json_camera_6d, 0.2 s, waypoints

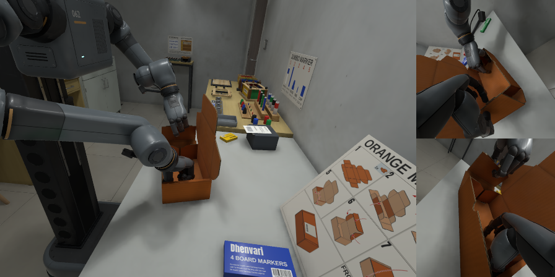R -92 148 622, 2 90 44, 46 -40 79, 25, tips 17 18 124, 26 75 126, 6 44 75, -13 40 67. L -109 -24 741, 14 72 68, -33 -61 72, 10, tips 16 -25 108, 25 -58 109, 6 -45 65, -13 -42 59. Base. Camera 1249, 8 -88 -47
{"right": {"position": [-0.092, 0.148, 0.622], "rotation": [-0.887, -0.188, 0.421, 0.461, -0.395, 0.795], "gripper": 0.025, "thumb": [0.017, 0.018, 0.124], "index": [0.026, 0.075, 0.126], "middle": [0.006, 0.044, 0.075], "ring": [-0.013, 0.040, 0.067]}, "left": {"position": [-0.109, -0.024, 0.741], "rotation": [-0.932, 0.328, -0.154, -0.333, -0.611, 0.718], "gripper": 0.010, "thumb": [0.016, -0.025, 0.108], "index": [0.025, -0.058, 0.109], "middle": [0.006, -0.045, 0.065], "ring": [-0.013, -0.042, 0.059]}, "base": [0.000, 0.000, 0.000]}

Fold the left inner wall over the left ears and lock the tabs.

{"right": {"position": [-0.093, 0.158, 0.626], "rotation": [-0.887, -0.190, 0.421, 0.461, -0.373, 0.805], "gripper": 0.031, "thumb": [0.017, 0.017, 0.124], "index": [0.027, 0.085, 0.127], "middle": [0.006, 0.044, 0.076], "ring": [-0.013, 0.040, 0.067]}, "left": {"position": [-0.108, -0.044, 0.745], "rotation": [-0.933, 0.324, -0.155, -0.319, -0.550, 0.772], "gripper": 0.029, "thumb": [0.017, -0.013, 0.110], "index": [0.027, -0.075, 0.109], "middle": [0.006, -0.045, 0.071], "ring": [-0.013, -0.041, 0.064]}, "base": [0.000, 0.000, 0.000]}
